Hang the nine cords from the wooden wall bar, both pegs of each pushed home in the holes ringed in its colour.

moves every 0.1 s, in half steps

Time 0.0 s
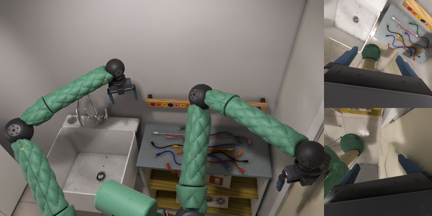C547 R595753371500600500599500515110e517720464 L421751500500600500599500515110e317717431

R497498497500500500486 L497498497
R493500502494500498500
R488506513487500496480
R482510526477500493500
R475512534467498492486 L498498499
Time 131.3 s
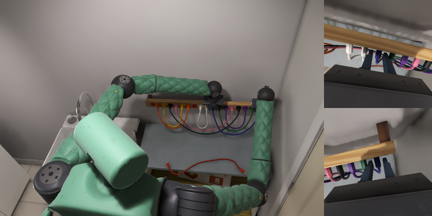C547 R608817521505594534599500484028e571813390 L541817532503598518599500484028e423719491

R494484492498500499500
R491472487496500501496
R484466485493500502500
R472470481493500502494
R462482482494500500500
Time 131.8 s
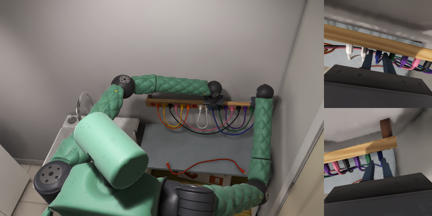C547 R605811519505595530599500484022e572812391 L541817532503598518599500484028e423719491

R457500485492500500500
R463518491491500501500
R473528494493500502500
R487524496495500503500
R494514498496500501478
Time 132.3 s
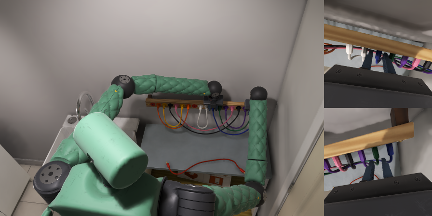C547 R597817517503597523599500484022e569814390 L541817532503598518599500484028e423719491

R498502499
R498498501
R498494506
R496492511502500499500
R497494516504500499500
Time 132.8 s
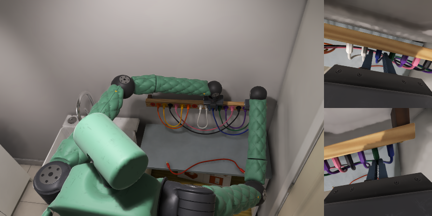C547 R597817517504597522599500484006e569814391 L542817531503598518599500484028e423719491

R498496520
R499496518506500500500
hold
R498496512507500498500
R500494506504500499522 L498500501
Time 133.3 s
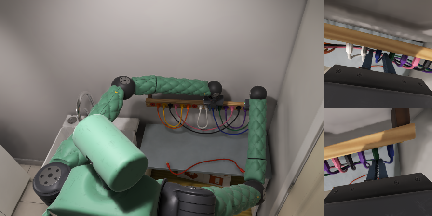C547 R597817517504598522599500484006e569813392 L542817531503598518599500484028e424720490

R499494504
R498494501504500499500
R497494497502500499500
R497492489
hold
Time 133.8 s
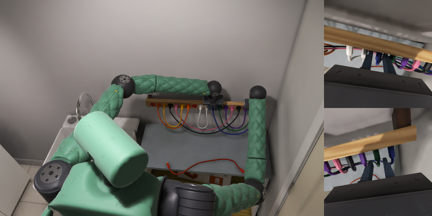C547 R597817518504597522599500484028e569813392 L541818532503598518599500485028e423719491

R499494491
hold
hold
hold
hold
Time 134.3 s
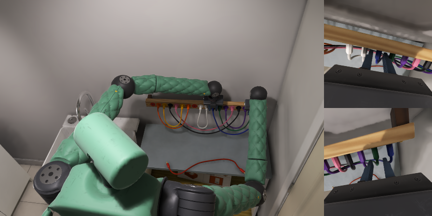C547 R598817517504597522599500484028e569814391 L541817532503598518599500484028e423719491

R497496491506508500500 L496488486500496500500
R496494478511516499500 L492478470500494500500
R493490460513526500500 L487470454502492501500e502488499
R493486448511534499503 L478472443502492501500e498480501
R489490440509538499500 L467480429500490500500
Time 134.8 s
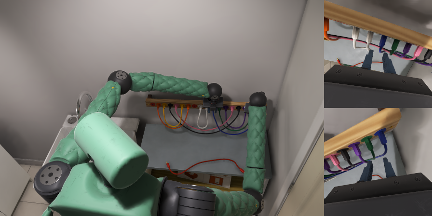C547 R597815508510595530593502464031e565820383 L538813522501598519600500490028e420713492

R487496440507538498500 L459488423498490499500
R486504437504540499500 L454498419498490499500
R484510435502540499500 L449506422500490500500
R484516435500540500500 L446516423500490500500
R484522436500538500503 L442522430500492500500
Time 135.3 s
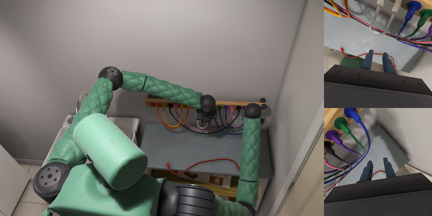C547 R594818492521594527574503433031e557830372 L526814501500598519600500500028e411708494

R483530440500538500500 L436530435500492500500
R482536444500538500500 L433534444500490500500
R482542450498540499500 L431542452499490502500
R481550454498540499500 L427548457499490502500
R481550461498540499500 L430550464500490500500
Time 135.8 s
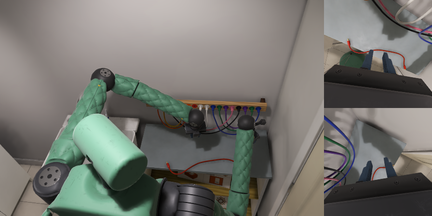C547 R589830478529594518546503411034e544838363 L509826488498598520600500508028e401711497

R480554463500540500500e471510499 L428554470500490500500e467530507
R483554468501538498500e440516492 L429554474500492500500
R485556468501538496503e430516497 L428558476500492500500
R479554473501540498500e434514503 L429558478500490500500
R480558471499542498500 L427562480500490500500
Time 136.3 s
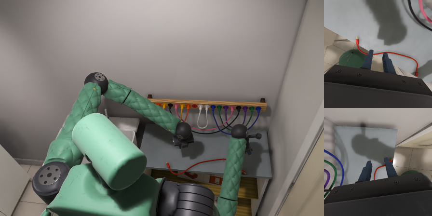C547 R585845470534594506511503401037e528843358 L490841482497598520599500517028e390718498

R481556473499540498500 L429562485500490500500
R482556476499538498500 L434560484500492500500
R482558476499540498500 L432566483499490502500
R484554476499540498500 L438564485500490500500
R484554476499540498500 L441566486500490500500
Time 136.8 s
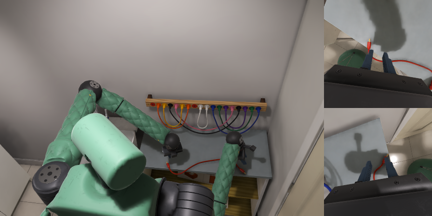C547 R581861464536593492475501403037e513846357 L473859478495598519597500525028e380729498

R484554478498540499500e461502519 L450566487500492500500
R486550483498536499500 L462560488500492500500e470566489
R490540486498532499500 L473548492500490500500e463576484
R492526491500524500500 L485534495500492500500e472558487
R494510494499514502500 L492518498
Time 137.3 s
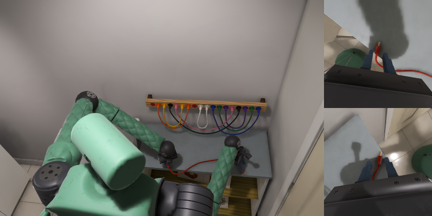C547 R578872461532593482449500414037e504847361 L466872476494598518595500532028e371744495

R497502495499508502500 L498508499502498501500
R499500496
L499500498
L499498498
hold
hold
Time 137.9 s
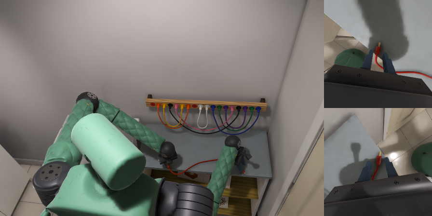C547 R578873461531593480447500415037e503847362 L466873476493598519594500533028e372746495

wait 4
R499498498
hold
L499498498
hold
R501504498 L499506498
R501520498502502501500 L499520496499500498500
R499532496 L499532496
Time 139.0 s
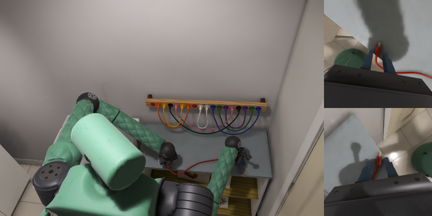C547 R579875460530593481446500416037e503847361 L466875476494598518594500533028e372747494

R499534498 L499536498496500499500
R498528499501500502500 L501528498
R498518499 L499518498
R499506498502500501500 L499508496499500498500
hold
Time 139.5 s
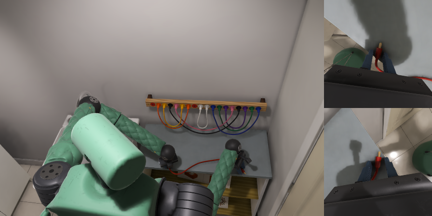C547 R579882460529594481446500416037e501847360 L466882476494599516594500533028e372752493

hold
R498496499
R498498499500500500463 L498496499500500500472
hold
hold
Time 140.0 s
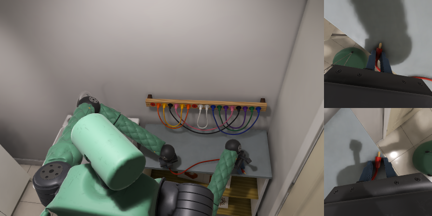C547 R578882460529594481446500416021e501847360 L466882476495599516594500533014e372752493

hold
L499498498
hold
R500490500500496500500 L499490498500502500500
R501480502501488498500 L499478498500506500500
R501464502501478498500 L501460498500508500500
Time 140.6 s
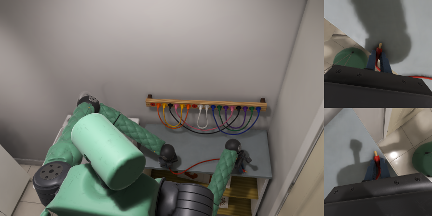C547 R579880461530594483449500414014e502847360 L466880476495599516595500531014e371751494

R501448502501468498500e535500481 L499444498500508500500
R494436506501462498500e539500481 L498432501500508500500
R479426513501460498500e535498488 L494426506500510500500
R462426522502460499500e525498499 L487426515500510500500
R446432532502460499500e519496506 L478430525500508500500
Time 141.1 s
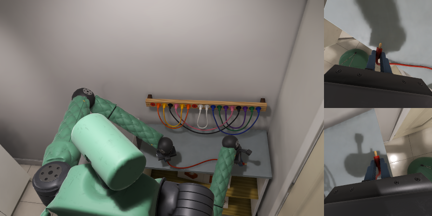C547 R575864464536593495481502402014e510847354 L465863478497599517597499523014e367738496

R432440538501460498500e513496512 L474436532500508500500
R426442542501460498500e511496518 L470434537500510500500
R427444540500460500500e513496521 L470436537500510500500
R428446538500460500500e514496523 L470436535499510502500
R425446540502460501500e513494527 L470436537500510500500
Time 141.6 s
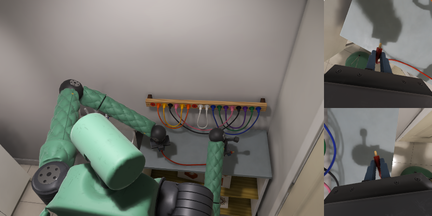C547 R559851473537593507513502401014e513847355 L459849486498599517599499516014e356723497

R426448538502460501500 L470440537500508500500
R425448540502460501500 L472440537502508501500
R424446542502460501500 L471440541502510501500e467450492
R426448544500460500500 L473442546500510500500
R427450549500460500500 L476446551499508502500
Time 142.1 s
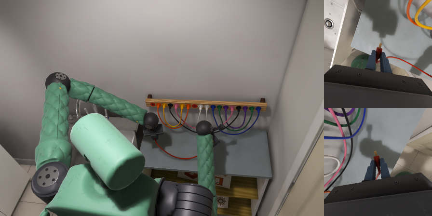C547 R537837486531593522551503414014e515845362 L450832498500598517600499506014e345709495

R431450554500460500500 L479450554499508502500
R436452558501460502500 L482454557500510500500
R441452563501460502500e517476574 L486456560500510500500
R445456569500462500500 L489464564502508501500
R454460576500460500500 L494468567502510501500
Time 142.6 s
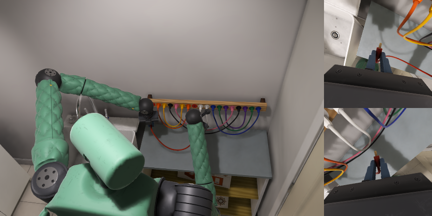C547 R520825502522593531578503438014e518841378 L446821514501599517600500498014e338701492

R460464582499460502500 L497474570500510500500e504494501
R472472584499460502500 L501480571500510500500e511500504
R484478581500462500500 L506486571502508501500e521504506
R493482571500462500500 L507490567502508501500
R497484558498466499500 L508492557500510500500
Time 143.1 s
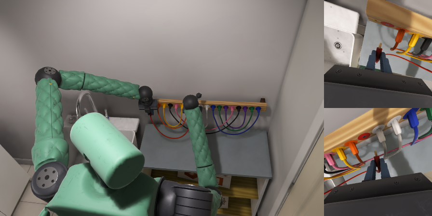C547 R513819524510593535595502469014e523832397 L446817534502599517599500490014e339699493

R501488538498472499500 L507496540500508500500
R500488521498482499500 L506496523502506501500
R500488506498492499500 L503494509
R499492502498496499500 L501496502
hold
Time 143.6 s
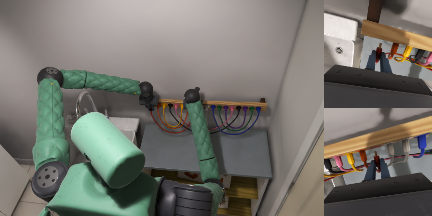C547 R512816530505594534599501484014e526828403 L447817541503598517599500485014e341700493

L502498499500502500500
hold
hold
hold
hold
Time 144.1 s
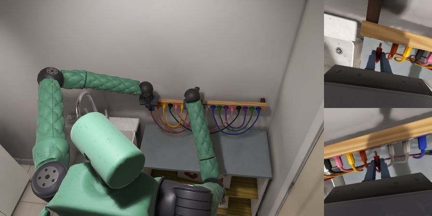C547 R512817531505594534599501484014e526828403 L447817541503598517599500484014e341700493

hold
R504496495 L502494494
hold
hold
hold
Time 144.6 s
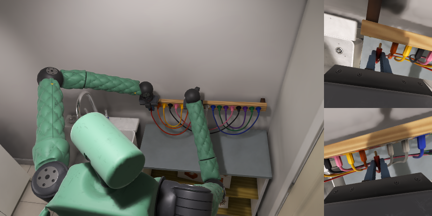C547 R513816530505594534599501484014e526828403 L447817540503598517599500484014e341700493

hold
hold
hold
hold
hold
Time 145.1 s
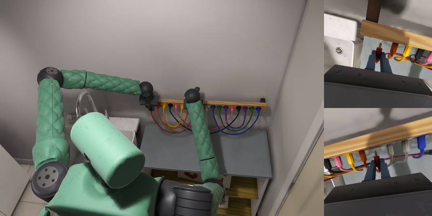C547 R513816530505594534599501484014e526828403 L447817541503598517599500484014e341700493

hold
hold
hold
hold
hold
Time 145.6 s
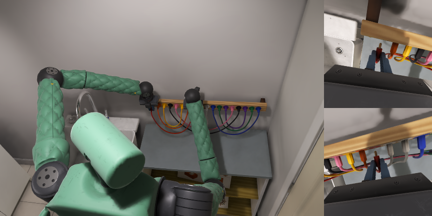C547 R513816530505594534599501484014e526828403 L447817541503598517599500484014e341700493

hold
R505496506 L502498507
R508498515499498498500 L504498516500498500500
R508498523 L505498525
R507498525 L506498527
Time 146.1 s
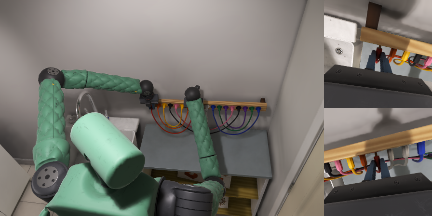C547 R514816534506594533599499485014e527826405 L447817544503599517599500485014e342701493

R507496525502500501500 L506498529502500499500
R507496525 L504498526
L503498518
R505498512 L504498516
R503498509 L502500513
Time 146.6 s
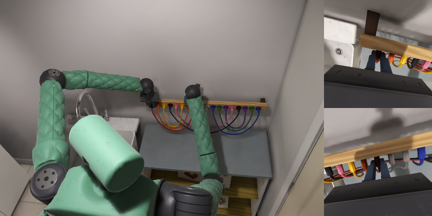C547 R514816536505595532599500485014e526824409 L448817546503599515599499485014e344703494

R504498507 L503500509e515502505
R503498503 L502500507
R502498501 L503500503
R502498499 L502500501
R501498496502500501514 L501500498502500501514
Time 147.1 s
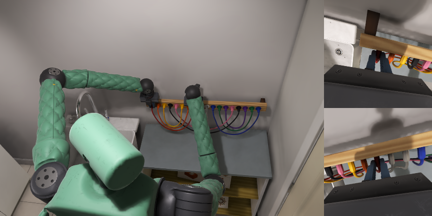C547 R514816536505594533599500485014e527824408 L448817546503599516599500485014e344702494

hold
hold
hold
hold
hold
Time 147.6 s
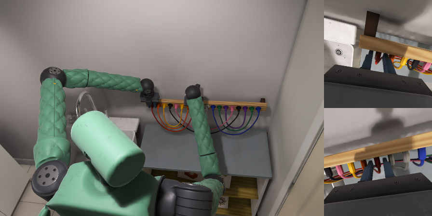C547 R514817536505594533599500485028e527824407 L448817547503599517599500485028e343701494

hold
hold
R501498498 L501496496
R501498498
hold
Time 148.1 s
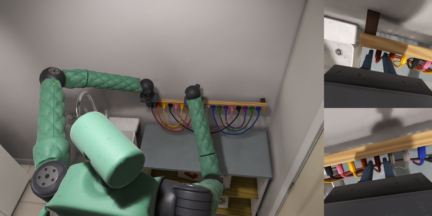C547 R514817536505594533599500485028e527824407 L448817546503599517599500485028e343701494

R501496496
hold
R502494494e500504515 L502494494
R501486490504500499500 L500486487
R500476481509500499500 L498476479
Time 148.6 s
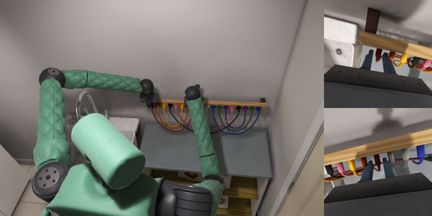C547 R514815535506594535599500485028e527826407 L447816545503599517599500485028e342702493

R496466465511500497500 L497464463
R493464448511500497500 L494464446
R492464437511500499500 L491466434
R491468434511500499500 L490470430
R492476437511500499500 L489478432500500500500e489488495
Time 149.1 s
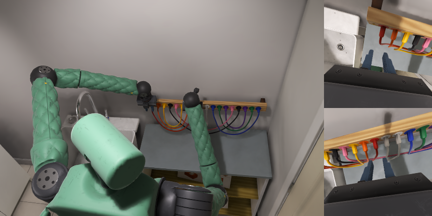C547 R511807521507589544599500485028e528831397 L445808530503598517599500485028e335696491

R492482443511500499500 L493482441
R495488455509500499500 L496486453
R497490468507500498500 L497492463
R499494483 L500494481
hold
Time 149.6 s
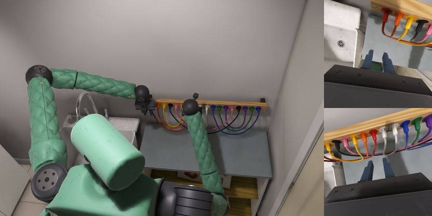C547 R510804512508586550599499485028e529835389 L444805521503598517599499485028e332693489

R501498496 L501498498
hold
hold
hold
R502498499 L503496497
hold
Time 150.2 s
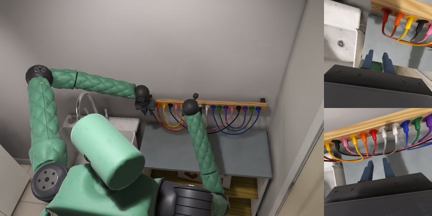C547 R510805512508586550599499485028e529835389 L444805522503598517599499485028e332693489

hold
hold
hold
hold
hold
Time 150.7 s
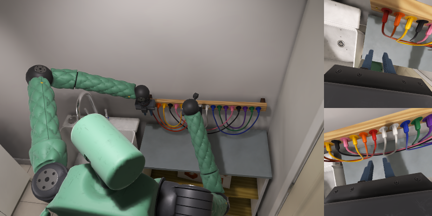C547 R510805512508586550599499485028e529835389 L444806522503598517599500485028e332693489

hold
hold
hold
hold
hold
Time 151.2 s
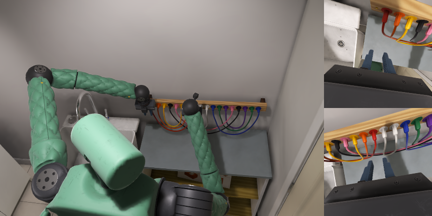C547 R510805512508586550599499485028e529835389 L444806522503598517599500485028e332693489

done
